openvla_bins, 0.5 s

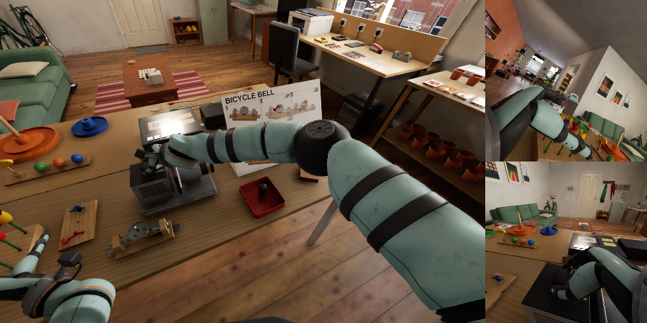R -281 17 568, -66 64 40, -26 -69 67, 25, tips 14 20 104, 18 58 105, 5 57 103. L -441 164 365, -60 -52 61, 78 -19 60, 81, tips 13 10 103, 18 -89 104, 3 -89 105. Base. Head -6 38. Camera 592, 2 -69 -72

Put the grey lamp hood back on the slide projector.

128 121 122 128 127 127 32 128 128 128 128 128 128 128 128 128 128 128 129 128 128 128 255 128 128 128 128 128 128 128 128 128 128 128 128 128 128
